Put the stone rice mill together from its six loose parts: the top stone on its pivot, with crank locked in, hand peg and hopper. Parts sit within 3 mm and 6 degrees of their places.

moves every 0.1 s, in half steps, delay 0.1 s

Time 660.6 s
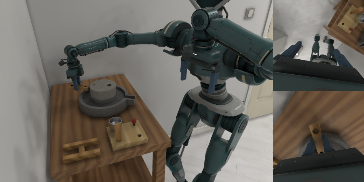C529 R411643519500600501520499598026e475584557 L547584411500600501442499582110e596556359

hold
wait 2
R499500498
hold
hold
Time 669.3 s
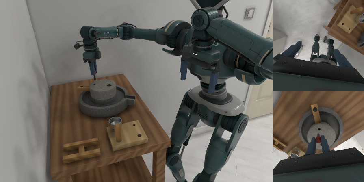C529 R437618512500600501520499598018e482577570 L547584411500600501442499582110e596556359

R495522504
hold
hold
R500500500
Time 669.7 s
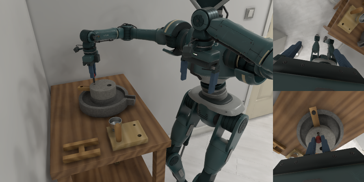C529 R435622514500600501520499598018e482578571 L547584411500600501442499582110e596556359

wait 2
R499506498
R499512498
R499514498497500499500
R500514500
R500518500500500500500
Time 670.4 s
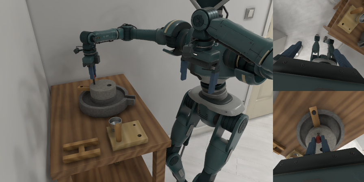C529 R435624513500600500520500598018e482579571 L547584411500600501442499582110e596556359

R500522500
R500524500
R500528500
R500528500
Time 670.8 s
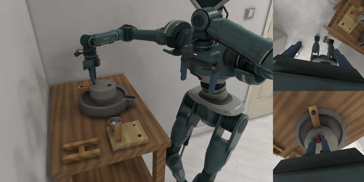C529 R435629513500600500520500598018e483580571 L547584411500600501442499582110e596556359

R500526500
R502516499
hold
R500504500
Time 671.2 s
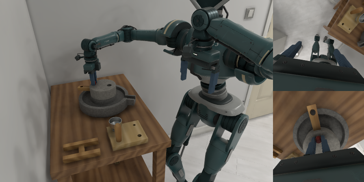C529 R435634513500600500520500598018e483581571 L547584411500600501442499582110e596556359

hold
R500504500500500500517
hold
hold
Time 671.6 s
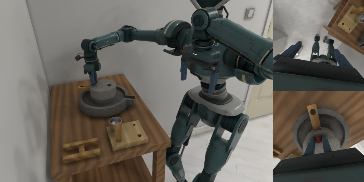C529 R435634513500600500520500598028e483581571 L547584411500600501442499582110e596556359

hold
R500498504
R500480504
R501458497500500500517
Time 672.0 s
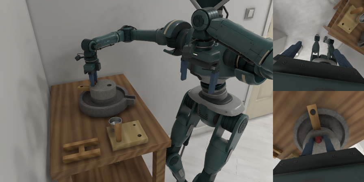C529 R435634513500600501520499598035e483581571 L547584411500600501442499582110e596556359

R510446477
R520448453e481486475
R531470432
R537494416
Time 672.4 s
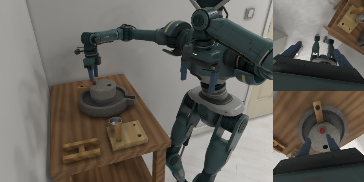C529 R438623507499600500520500598052e481579569 L547584411500600501442500582110e596556359

R542506406
R544508405
R543508407
R542508406
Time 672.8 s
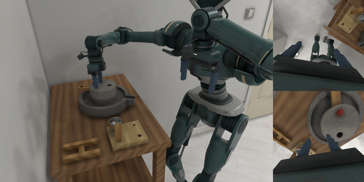C529 R447624486500600500520500598052e475580557 L547584411500600501442499582110e596556360

R542508406
R541506408
R540506406
R542506406
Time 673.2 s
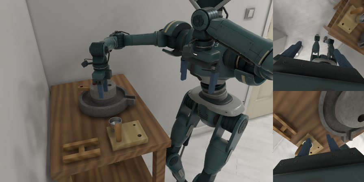C529 R456625466500600500520500598052e470581541 L547584411500600501442500582110e596556360

R542508406e495494413
R542506406e501494411
R540506406
R540508406
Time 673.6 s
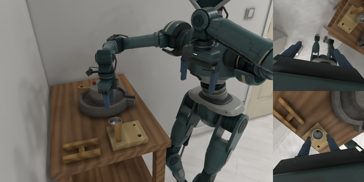C529 R465627445500600500520500598052e469581522 L547584411500600501442499582110e596556360

R537514414
R533520426
R520530453
R508534477
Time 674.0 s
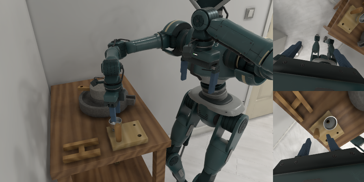C529 R473631428500600500520500598052e472582504 L547584411500600501442499582110e596556359

R501524493
hold
hold
hold
R500518500501500502500
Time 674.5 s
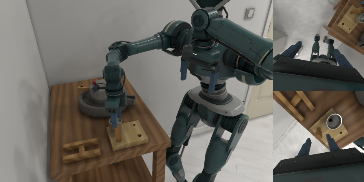C529 R473635426500600500520500598052e474584501 L547584411500600501442499582110e596556359

R501536502
R503546501
R500546500
R499544498
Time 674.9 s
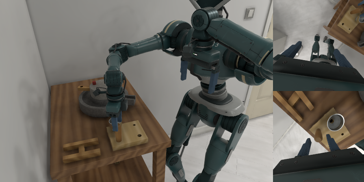C529 R473641426499600500520500598052e474587501 L547584411500600501442499582110e596556359

R500538500
R500524500
hold
hold
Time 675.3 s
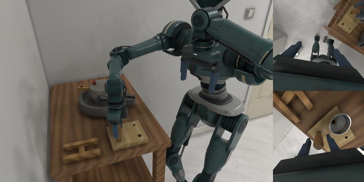C529 R473649426499600500520500598052e475591501 L547584411500600501442499582110e596556359

R502498499500500500460
R500500500500500500460
R500500500500500500460
R500500500500500500460
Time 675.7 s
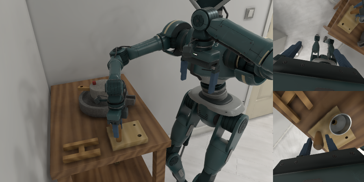C529 R473649426499600500520500598041e475591501 L547584411500600501442499582110e596556359

hold
hold
R500496500
R500478500
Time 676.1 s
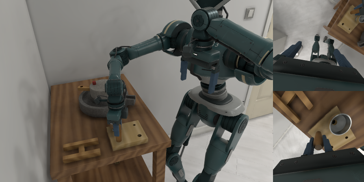C529 R473649426499600500520500598028e475591501 L547584411500600501442499582110e596556359

R500458500
R499438503
R495426509
R484416526
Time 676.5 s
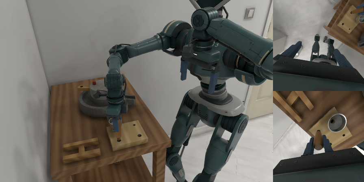C529 R473641426499600500520500598028e474587501 L547584411500600501442499582110e596556359

R474414543
R462430561
R453450575
R446468586
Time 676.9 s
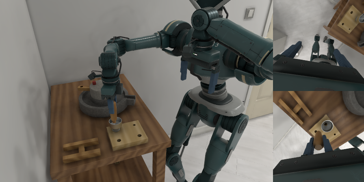C529 R468624435499600500520500598028e471579509 L547584411500600501442499582110e596556359

R443480590
R442486592
R443486590
R441486590
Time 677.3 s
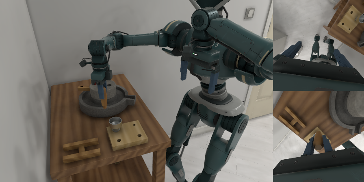C529 R456618454499600500520500598028e469578527 L547584411500600501442499582110e596556359

R441486590
R441486590
R441486590
R443486590499500498500
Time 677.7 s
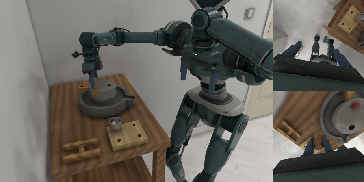C529 R443615474499600500520500598028e470577542 L547584411500600501442499582110e596556359

R441486590
R441486590
R441486590
R441486590
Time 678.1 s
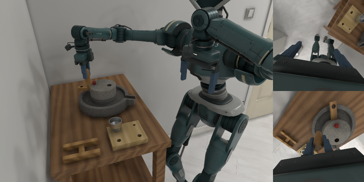C529 R431612494501600500520500598028e473576553 L547584411500600501442499582110e596556359

R444492585
R452510573
R463530558
R476546538
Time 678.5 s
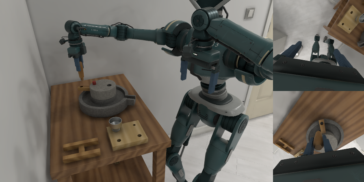C529 R419611512501600500520500598028e475575558 L547584411500600501442499582110e596556359

R488550518
R495538504
R498524501
hold
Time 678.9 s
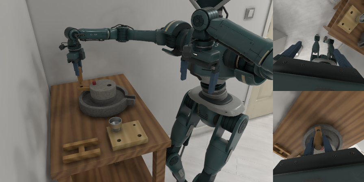C529 R416621518501600500520499598028e476578560 L547584411500600501442499582110e596556359

hold
R502500499
hold
R500500500
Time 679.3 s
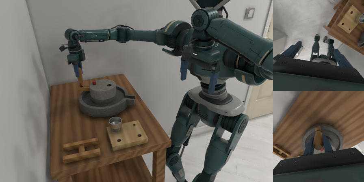C529 R416622518500600501520499598028e476578561 L547584411500600501442499582110e596556359

hold
R499504498
R501510497
R502512499
R500512500
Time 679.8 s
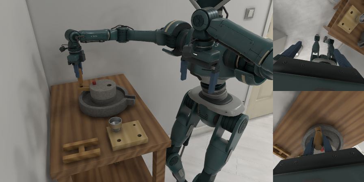C529 R416623518500600501520499598028e476578560 L547584411500600501442499582110e596556359

R500514500
R499518498
R499522498
R501522497
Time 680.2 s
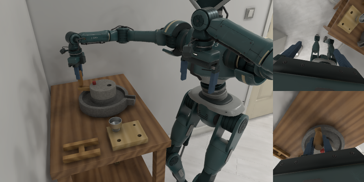C529 R416626518500600501520499598028e476579561 L547584411500600501442499582110e596556359

R502514499
Re498492501
hold
hold
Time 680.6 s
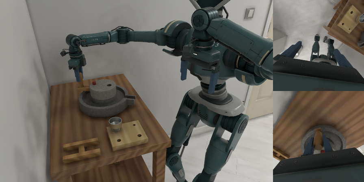C529 R416629517500600501520499598028e477579561 L547584411500600501442499582110e596556359

hold
R500504500501500497518
hold
hold
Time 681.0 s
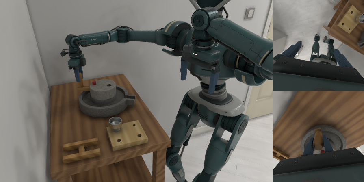C529 R416629517501600501520499598034e476579561 L547584411500600501442499582110e596556360

hold
R501496502
R500476500
R500452500
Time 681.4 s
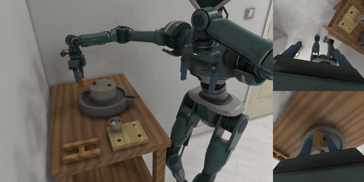C529 R416629517501600501520499598046e476579560 L547584411500600501442499582110e596556360

R500432500
R505428496500500500534
R524450469
R544478439
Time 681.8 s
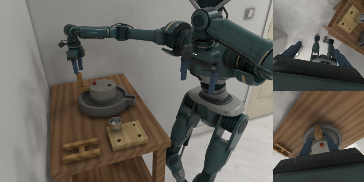C529 R417615516501600501520499598052e476575559 L547584411500600501442499582110e596556360

R557506423
R562524417500500500500
R563532414
R564534414
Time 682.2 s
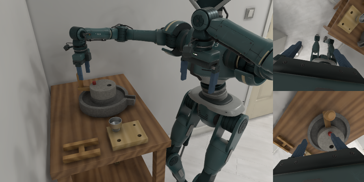C529 R429617499500600501520499598080e475576557 L547584411500600501442499582110e596556360

R565532416
R563532416
R563532414
R563534414
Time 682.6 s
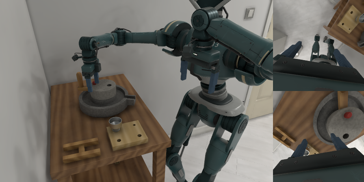C529 R443624481500600501520499598080e472580550 L547584411500600501442499582110e596556360

R563532414500500500500
R563532416e490510433
R563532414e493512429
R563534416e496512426
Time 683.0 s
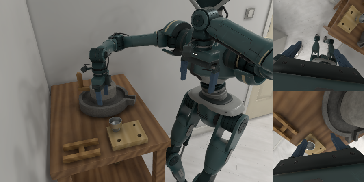C529 R456631462500600501520499598080e470583537 L547584411500600501442499582110e596556359

R557536423e500518431
R549538433
R532542457
R513540480
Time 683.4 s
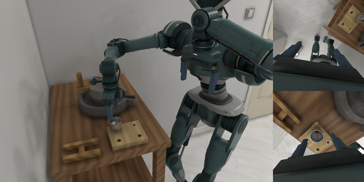C529 R468639446500600501520499598080e470586522 L547584411500600501442499582110e596556360

R504526494
R501510497
hold
hold
R498516501
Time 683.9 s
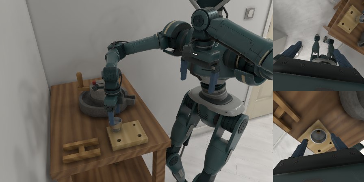C529 R469644444500600500520500598080e470589519 L547584411500600501442499582110e596556360

R498534501499500503500
R500542500
R500538500
R500522500
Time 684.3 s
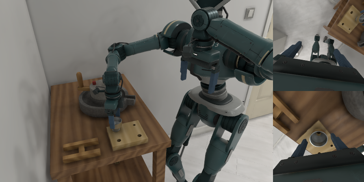C529 R469649444499600500520500598080e471592519 L547584411500600501442499582110e596556360

R500508500
hold
R500500500500500500460
R500500500500500500460
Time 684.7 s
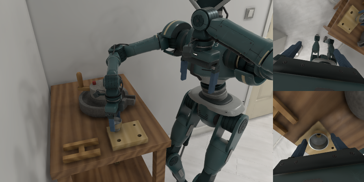C529 R469652444499600500520500598080e471593519 L547584411500600501442499582110e596556360

R500500500500500500460
R500498500500500500460
R500498500500500500460
R500498500500500500490
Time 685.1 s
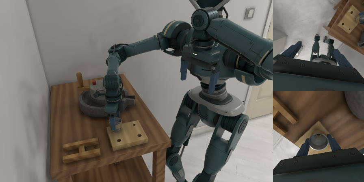C529 R469653444499600500520500598058e471593519 L547584411500600501442499582110e596556360

R500496500500500500490
R500480500500500500490
R500458500
R500438504
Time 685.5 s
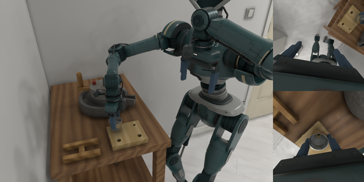C529 R469651444499600500520500598058e471592519 L547584411500600501442499582110e596556360

R500428511
R495416526
R489412543
R487424565
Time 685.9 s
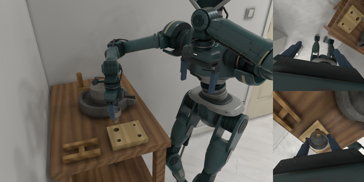C529 R468635447499600500520500598058e469586522 L547584411500600501442499582110e596556360

R484442584502500499500
R481460598
R481472603
R481480603
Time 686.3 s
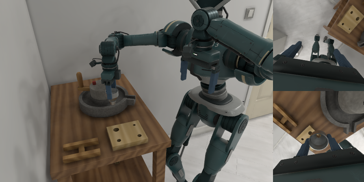C529 R465622464499600500520500598058e469580538 L547584411500600501442499582110e596556359

R479480603
R479480603
R479478603
R480480601
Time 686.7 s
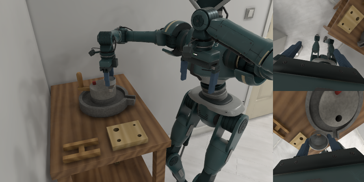C529 R460617487499600500520500598058e475578558 L547584411500600501442499582110e596556359

R482486594
R487508570
R492528544
R495530519
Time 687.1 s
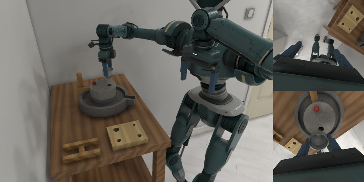C529 R457615506499600500520500598058e484577574 L547584411500600501442499582110e596556359

R498520505
hold
hold
hold
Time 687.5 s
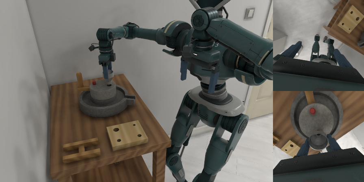C529 R456620509499600501520499598058e486578576 L547584411500600501442499582110e596556360

R499506498
R499512498
R500512500497500499500
R500512500
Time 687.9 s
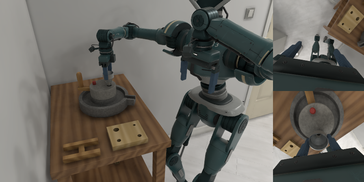C529 R456621509499600501520500598058e486578576 L547584411500600501442499582110e596556360

R500514500
R500518500
R500520500
R500522500
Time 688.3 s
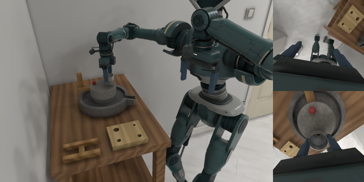C529 R456625509499600500520500598058e487578577 L547584411500600501442499582110e596556360

R500514500
hold
hold
R500506500500500500517
hold
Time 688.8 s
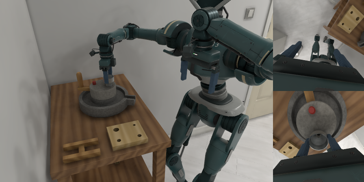C529 R456627509499600500520500598058e487579577 L547584411500600501442499582110e596556360

hold
hold
R500494500
R500476500
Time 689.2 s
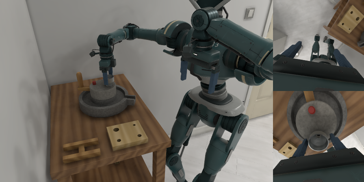C529 R456627509499600500520500598075e487579577 L547584411500600501442499582110e596556360

R501452502
R509434511
R517424526
R533432549
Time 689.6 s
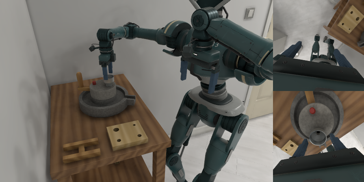C529 R457618510499600500520500598075e487577577 L547584411500600501442499582110e596556360

R546446572
R552454581
R550458575
R541468559
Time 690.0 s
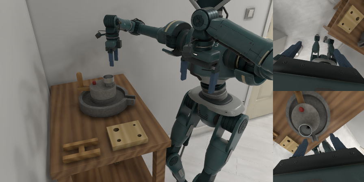C529 R466605523498600500520501598075e497574587 L547584411500600501442499582110e596556360

R530478542
R515488522
hold
hold
